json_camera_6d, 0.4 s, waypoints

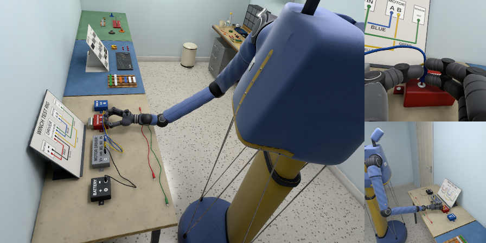R -485 -26 1400, -99 -5 -11, -3 -77 64, 1, tips 0 -14 160, 15 8 160, -15 10 161. Base. Camera 1017, 13 -76 -64
{"arm": {"position": [-0.485, -0.026, 1.400], "rotation": [0.119, -0.639, -0.760, -0.029, -0.767, 0.641], "gripper": 0.001, "thumb": [0.000, -0.014, 0.160], "index": [0.015, 0.008, 0.160], "middle": [-0.015, 0.010, 0.161]}, "base": [0.000, 0.000, 0.000]}

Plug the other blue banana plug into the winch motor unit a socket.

{"arm": {"position": [-0.486, -0.023, 1.402], "rotation": [0.118, -0.638, -0.761, -0.028, -0.769, 0.639], "gripper": 0.000, "thumb": [0.000, 0.002, 0.149], "index": [0.015, -0.002, 0.154], "middle": [-0.015, -0.003, 0.153]}, "base": [0.000, 0.000, 0.000]}
